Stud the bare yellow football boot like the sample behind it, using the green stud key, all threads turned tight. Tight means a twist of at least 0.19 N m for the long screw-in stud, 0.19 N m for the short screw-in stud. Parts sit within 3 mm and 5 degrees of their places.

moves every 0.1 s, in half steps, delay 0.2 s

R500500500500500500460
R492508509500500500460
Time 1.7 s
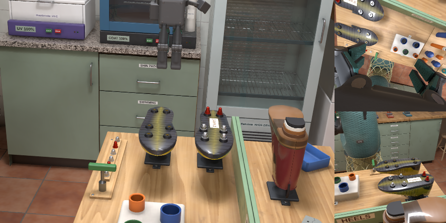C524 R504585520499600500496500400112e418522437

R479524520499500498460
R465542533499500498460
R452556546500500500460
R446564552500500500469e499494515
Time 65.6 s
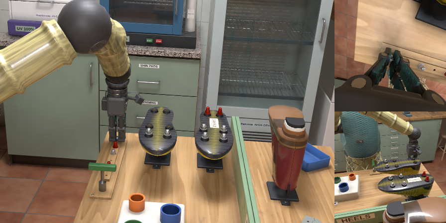C524 R467681612500600500494500400009e458564507

R497436499500472500500e502490474
R499422498500440500500e513502462
R502414499498410501500e520512459
R500412500497396499500e521518463
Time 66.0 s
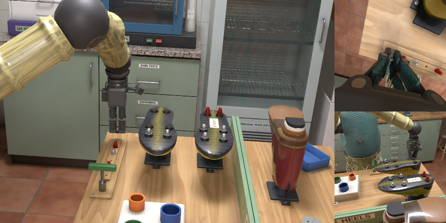C524 R467671612500600500505500400009e458561503

R500416500499396498500e519518468
R505416496500396500500e517518469
R511416490498398501500e516518471
R520430478497400499500e518522466
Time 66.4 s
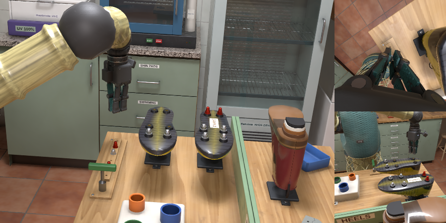C524 R467652612500600500571500429008e462564495

R535450465499404498500e525530456
R545466453500404500500e527536449
R554482446498406501500e528542446
R553496444497406499500e527546449
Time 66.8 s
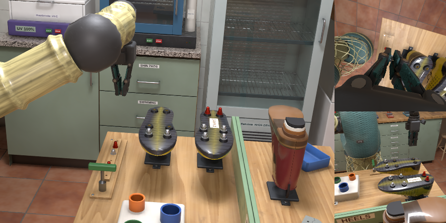C524 R472636607501600500600499498008e466569487

R554502446497408499500e523544450
R554502446499408498500e519542451
R554500446500410500500e518542452
R551500445497410499500e516542454
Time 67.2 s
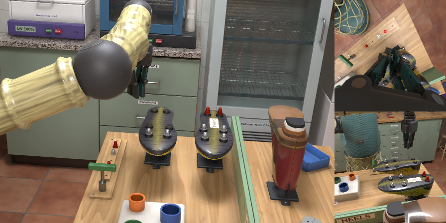C524 R484634595500600500577500564008e472578475

R554500446497410499500e512538456
R554502446499408498500e511538456
R552500447500410500500e507532459
R550506447497412499500e507532464
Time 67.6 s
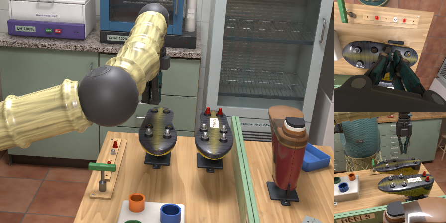C524 R495634583500600500518500598008e475588464

R539522459499416498500e509538470
R528538471500426500500e509542476
R514538487498448501500e506532487
R503530497497470499500
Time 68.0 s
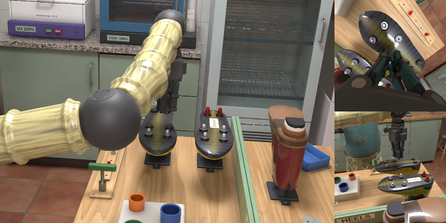C524 R506636572500600501453500588008e477596456

R496516501499486498500
R498504501
hold
hold
